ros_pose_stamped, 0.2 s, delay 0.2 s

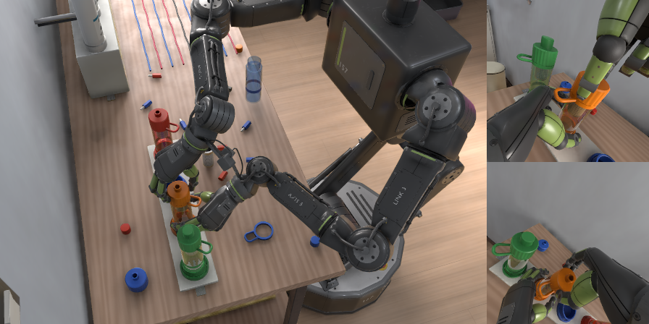R 573 41 176, 0 0 -100, 100 -1 0, 42, tips 17 18 124, 24 75 126, 6 75 125, -10 43 56, -22 42 51. L 572 42 75, 63 -54 -56, -65 -76 0, 61, tips 15 -9 124, 24 -85 126, 6 -84 125, -10 -41 65, -22 -40 59. Base. Camera 700 644 1120, -25 -53 -81, -90 43 0
right_pose: {position: {x: 0.5729, y: 0.0407, z: 0.1762}, orientation: {x: 0.711, y: 0.703, z: 0.001, w: 0.002}}
right_gripper: {position: 0.0424}
right_thumb: {thumb_x: 0.0171, thumb_y: 0.0175, thumb_z: 0.1242}
right_index: {index_x: 0.0240, index_y: 0.0747, index_z: 0.1256}
right_middle: {middle_x: 0.0062, middle_y: 0.0751, middle_z: 0.1254}
right_ring: {ring_x: -0.0099, ring_y: 0.0430, ring_z: 0.0556}
right_little: {little_x: -0.0217, little_y: 0.0416, little_z: 0.0509}
left_pose: {position: {x: 0.5724, y: 0.0423, z: 0.0751}, orientation: {x: 0.829, y: -0.306, z: 0.439, w: 0.163}}
left_gripper: {position: 0.0610}
left_thumb: {thumb_x: 0.0147, thumb_y: -0.0085, thumb_z: 0.1242}
left_index: {index_x: 0.0236, index_y: -0.0848, index_z: 0.1256}
left_middle: {middle_x: 0.0060, middle_y: -0.0844, middle_z: 0.1253}
left_ring: {ring_x: -0.0103, ring_y: -0.0410, ring_z: 0.0648}
left_little: {little_x: -0.0216, little_y: -0.0396, little_z: 0.0586}
base: {forward: 0.0000, left: 0.0000, turn_left: 0.000}

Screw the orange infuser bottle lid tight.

right_pose: {position: {x: 0.5748, y: 0.0399, z: 0.1755}, orientation: {x: 0.752, y: 0.659, z: 0.000, w: 0.001}}
right_gripper: {position: 0.0288}
right_thumb: {thumb_x: 0.0169, thumb_y: 0.0190, thumb_z: 0.1242}
right_index: {index_x: 0.0240, index_y: 0.0741, index_z: 0.1256}
right_middle: {middle_x: 0.0063, middle_y: 0.0748, middle_z: 0.1254}
right_ring: {ring_x: -0.0100, ring_y: 0.0429, ring_z: 0.0555}
right_little: {little_x: -0.0210, little_y: 0.0408, little_z: 0.0517}
left_pose: {position: {x: 0.5725, y: 0.0422, z: 0.0752}, orientation: {x: 0.829, y: -0.306, z: 0.439, w: 0.163}}
left_gripper: {position: 0.0613}
left_thumb: {thumb_x: 0.0148, thumb_y: -0.0080, thumb_z: 0.1243}
left_index: {index_x: 0.0235, index_y: -0.0854, index_z: 0.1256}
left_middle: {middle_x: 0.0059, middle_y: -0.0844, middle_z: 0.1252}
left_ring: {ring_x: -0.0103, ring_y: -0.0399, ring_z: 0.0661}
left_little: {little_x: -0.0209, little_y: -0.0396, little_z: 0.0594}
base: {forward: 0.0001, left: 0.0000, turn_left: 0.000}
